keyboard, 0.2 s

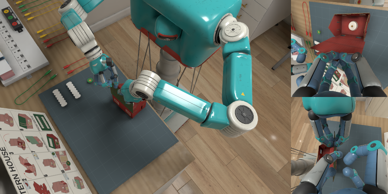R -84 779 458, 50 71 -49, -86 49 -16, 5, tips 0 1 123, 19 0 91, 0 19 91, -19 0 91. L -43 808 439, -33 88 33, 94 33 8, 0, tips 0 7 122, 7 0 123, 0 -6 123, -6 0 123. Base. Camera 1017, 3 88 47, 100 -4 0

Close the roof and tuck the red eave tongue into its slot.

R> a2 f1 s1
